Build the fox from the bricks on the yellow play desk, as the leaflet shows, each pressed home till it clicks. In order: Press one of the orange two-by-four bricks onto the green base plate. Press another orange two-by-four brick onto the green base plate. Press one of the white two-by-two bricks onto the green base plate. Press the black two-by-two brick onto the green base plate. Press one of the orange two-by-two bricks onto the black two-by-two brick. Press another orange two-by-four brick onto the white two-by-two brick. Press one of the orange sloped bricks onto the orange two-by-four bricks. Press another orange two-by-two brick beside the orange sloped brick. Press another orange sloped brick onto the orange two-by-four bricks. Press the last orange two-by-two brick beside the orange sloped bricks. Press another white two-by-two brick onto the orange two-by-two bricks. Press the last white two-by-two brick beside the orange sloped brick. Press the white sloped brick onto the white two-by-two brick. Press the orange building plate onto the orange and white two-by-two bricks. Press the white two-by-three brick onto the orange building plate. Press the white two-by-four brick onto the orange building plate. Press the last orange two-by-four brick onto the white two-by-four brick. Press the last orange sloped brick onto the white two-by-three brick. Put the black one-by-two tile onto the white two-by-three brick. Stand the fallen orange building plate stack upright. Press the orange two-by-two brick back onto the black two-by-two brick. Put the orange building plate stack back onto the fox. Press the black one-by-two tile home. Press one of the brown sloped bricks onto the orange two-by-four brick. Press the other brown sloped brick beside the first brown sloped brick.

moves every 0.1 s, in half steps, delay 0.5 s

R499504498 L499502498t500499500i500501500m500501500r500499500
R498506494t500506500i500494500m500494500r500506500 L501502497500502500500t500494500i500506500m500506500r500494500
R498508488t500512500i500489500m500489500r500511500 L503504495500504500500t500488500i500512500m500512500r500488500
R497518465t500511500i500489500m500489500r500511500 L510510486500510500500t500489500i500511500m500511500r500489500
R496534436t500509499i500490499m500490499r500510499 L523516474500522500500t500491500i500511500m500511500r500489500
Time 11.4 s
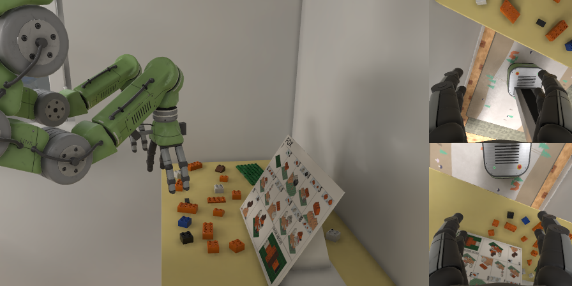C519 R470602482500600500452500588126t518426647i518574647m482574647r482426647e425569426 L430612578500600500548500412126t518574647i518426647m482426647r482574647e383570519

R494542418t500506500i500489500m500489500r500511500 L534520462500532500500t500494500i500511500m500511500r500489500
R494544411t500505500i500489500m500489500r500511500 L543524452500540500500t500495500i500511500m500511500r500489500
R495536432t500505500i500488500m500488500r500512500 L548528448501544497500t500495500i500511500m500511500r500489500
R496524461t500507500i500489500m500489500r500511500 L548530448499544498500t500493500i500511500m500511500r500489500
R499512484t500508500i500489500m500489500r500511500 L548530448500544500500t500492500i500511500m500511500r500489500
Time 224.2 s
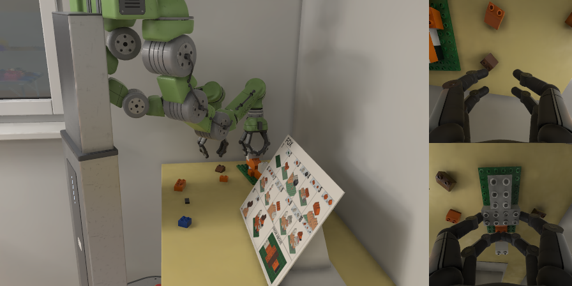C519 R543639623504599489596500527056t518465646i518538646m482506639r482495639e499596568 L500643635499600500404499473042t519529646i518471647m482471647r482529647e427589613

R497496499t500496500i500505500m500508502r500492502 L408468496500556500500e428492473
Rt500489500i500512500m500524506r500476506 L402468496500560500500e429492469
Ri500512499m500531506r500468506e504492505 L404470496500558500500e436498466
R502500499t500495500i500506499m500526504r500473504e504488505 L418474495499550503500e452498467
R503492501t500501500i500500499m500516501r500484501 L434480496499542503500
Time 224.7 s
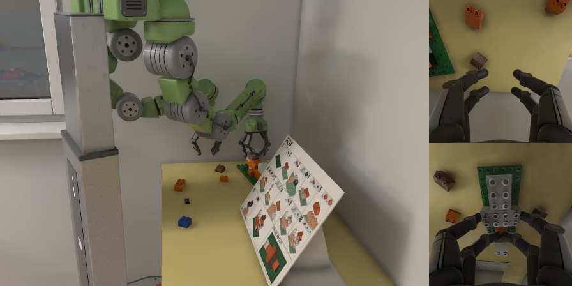C519 R543640623503599487597500526062t518462646i518540647m482508640r482493639e499597569 L491640635500600500400500493042t519529646i518471647m482471647r482529647e421592611

R500476500500498500500t500503500i500497500r500492500 L458490499501526502500
R495462497502494499500t500503500i500497500m500496500r500504500 L479498499501512502500
R480462492502480499500t500508500i500492500m500488500r500511500
R463470485501464502500t500512500i500487500m500488500r500512500 L495504497501502502500
R443490474501442502500t500512500i500487500m500495500r500505500 L497504497
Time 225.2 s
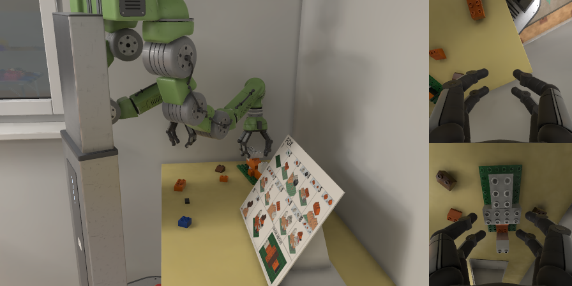C519 R543638623504599487597500526083t518452647i518551646m482539646r482461646e499595569 L467631634501600500409501542042t519529646i518471647m482471647r482529647e402593602

R428512467503424501500t500510500i500488500m500496500r500505500
R417524464501414504500t500505500i500495500
R414528463501410504500t500503500i500495500
R414530463501408504500t500502500m500497500r500502500
R414530463499408504500t500509498i500488498m500488498r500511498
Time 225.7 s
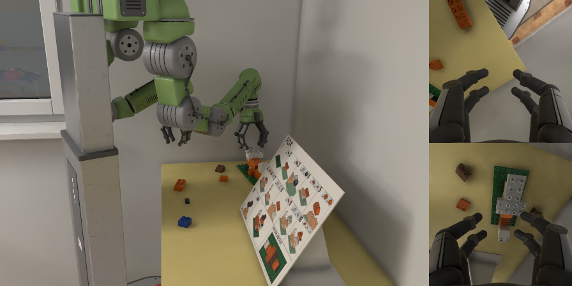C519 R537629621506599489589500545061t518463647i518540646m482532646r482467646e496592566 L463630634500600500414500551042t519529646i518471647m482471647r482529647e398593599

R414530463497410505500t500501500i500499500m500499500r500501500
R414530463497410505500i500500501m500503501r500498501
R414528463499410504500t500496501i500503501
R414528463497410505500
R414528463497410505500m500501500
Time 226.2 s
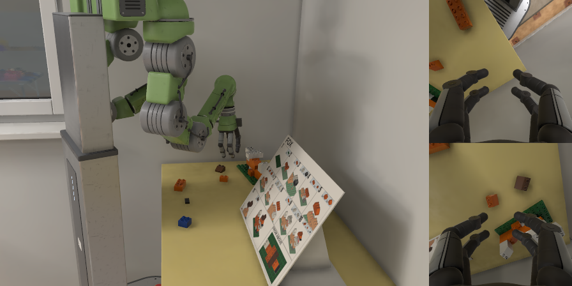C519 R515634611509600498527499596043t518471647i518531646m482528646r482471646e480599548 L463630634500600500414500551042t519529646i518471647m482471647r482529647e398593599

R414530463497410505500
R417530464495412504500
R422530467495418504500
R437530474497436503500
R456530481499454503500
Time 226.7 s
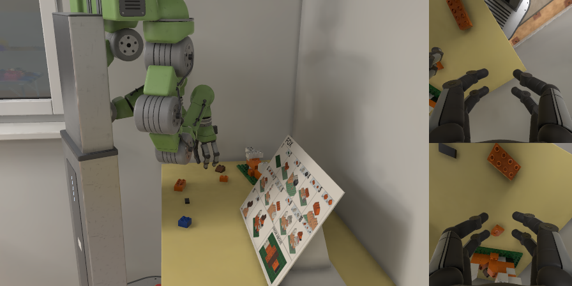C519 R491641601505600503444501583041t518472647i518529647m482529647r482472647e470603529 L463630634500600500414500551042t519529646i518471647m482471647r482529647e398593599

R475522489499474503500
R491514497500490500500
R497510499500498500500
hold
hold
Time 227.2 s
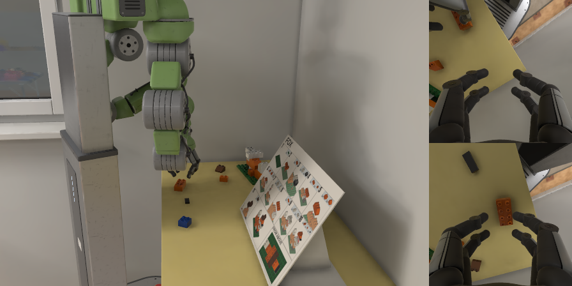C519 R471648592501600502403501525041t518472647i518529647m482529647r482471647e469603516 L463630634500600500414500551042t519529646i518471647m482471647r482529647e398593599

hold
hold
hold
hold
L497506499
hold
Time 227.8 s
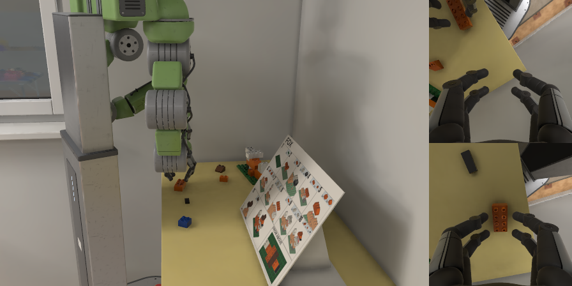C519 R469650591501600502401500517041t518472647i518529647m482529647r482471647e469603514 L463630634500600500414500551042t519529646i518471647m482471647r482529647e398593599

L500506500
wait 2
R500508500498500501500
R502512499
R502518499498498501500
R501522502498498501500
R500524500
R499524498t500503500i500497500m500497500r500503500
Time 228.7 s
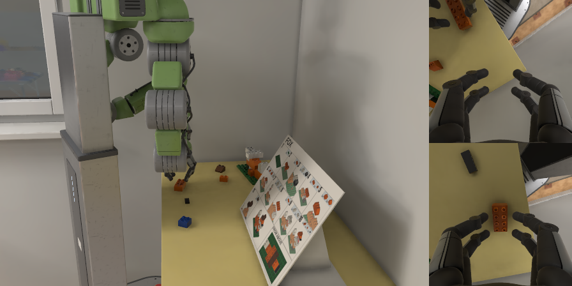C519 R469650591501600502401500517041t518472647i518529647m482529647r482471647e469603515 L463630634500600500414500551042t519529646i518471647m482471647r482529647e398593599

R500518500t500509500i500492500m500491500r500509500
R500514500t500512500i500488500m500488500r500512500
R500510500t500504499i500495499m500494499r500506499
Rt500513495i500481493m500481493r500519493
Rt500524488i500466482m500466482r500534482
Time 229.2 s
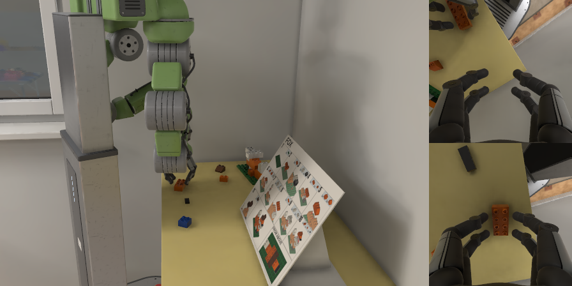C519 R469654591500600500401500516041t518472647i518529647m482529647r482471647e469604515 L463630634500600500414500551042t519529646i518471647m482471647r482529647e398593599

Rt500530484i500458476m500458475r500542475
Rm500459476r500541476
hold
Rt500528486r500540477
hold
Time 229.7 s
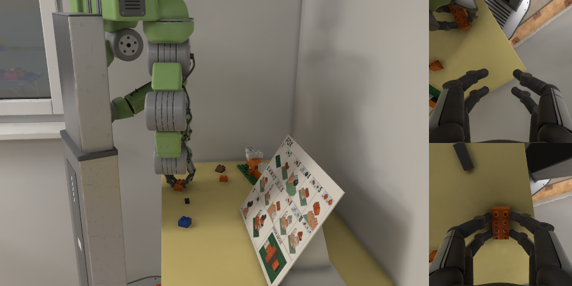C519 R469657592500600500401500516028t518479647i518523647m482522647r482478647e469605515 L463630634500600500414500551042t519529646i518471647m482471647r482529647e398593599

hold
R499498498
R500492500
R505478503500502500500
R515464508500508500500
R540458519500518500500
R562460530500528500500
R585466542500538500500
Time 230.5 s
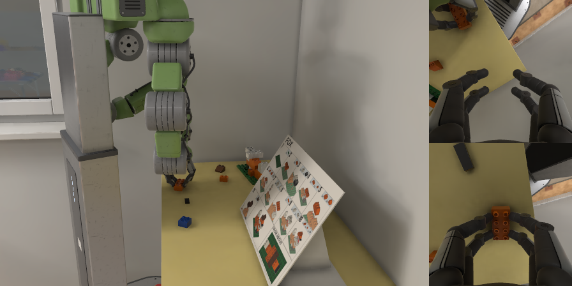C519 R469656591500600500401500516025t518481646i518521646m482521646r482480646e469605515 L463630634500600500414500551042t519529646i518471647m482471647r482529647e398593599

R600472549497544499500
R607474551497546499500
R607474551499546498500
R607474551501548497500
R607474551501548497500
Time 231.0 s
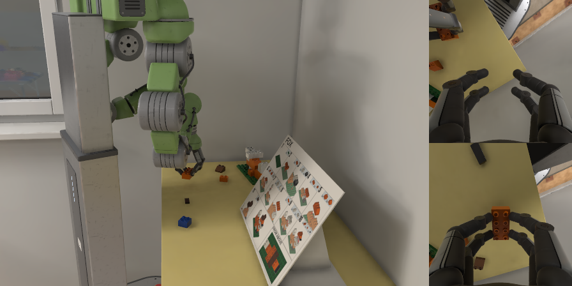C519 R480646597499600500405499532025t518481646i518521646m482521646r482480646e469602521 L463630634500600500414500551042t519529646i518471647m482471647r482529647e398593599

R607474551499548498500
R607474551499548498500
R605476550501546497500
R598480548501542497500
R576492538501534497500e552464548
